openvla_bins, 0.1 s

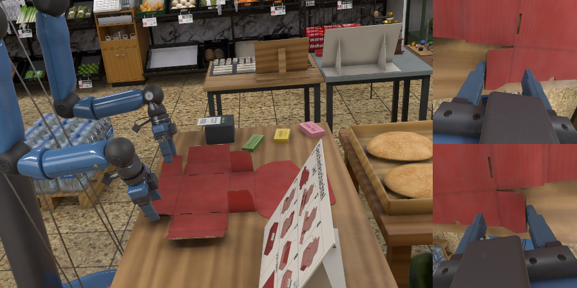R -176 178 1325, 30 71 64, 3 66 -75, 66. L -158 48 1611, 27 96 8, -14 12 -98, 60. Base. Camera 1538, -10 -91 -41

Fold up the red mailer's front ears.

127 119 134 127 130 127 69 127 126 117 128 128 126 58 128 128 128
